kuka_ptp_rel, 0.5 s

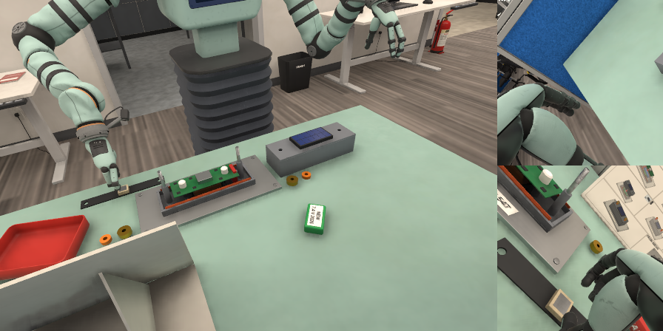R joints 2 70 -27 105 51 -46 51, 399 -418 880, -1 0 -100, 100 0 -1, 23, tips 14 15 90, 14 63 92, 5 37 62. L joints 17 17 18 127 74 -139 53, 413 328 1055, 0 0 -100, -100 0 0, 81, tips 13 10 103, 18 -89 104, 3 -90 105. Torso joints 358. Base. Camera 1010 -301 1293, -75 27 -60, 40 91 -9

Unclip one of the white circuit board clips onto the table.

R: PTP_REL {A1 -0.05, A2 0.03, A3 0.06, A4 0.12, A5 -0.03, A6 -0.08, A7 0.10}
R: GRIP(52.5)
R: SET_thumb({thumb_x 1.1, thumb_y -17.2, thumb_z 13.7})
R: SET_index({index_x 2.0, index_y 20.5, index_z 13.8})
R: SET_middle({middle_x -2.0, middle_y 22.2, middle_z 36.8})
L: PTP_REL {A1 -0.02, A2 0.01, A3 0.03, A4 0.05, A5 0.06, A6 -0.04, A7 0.03}
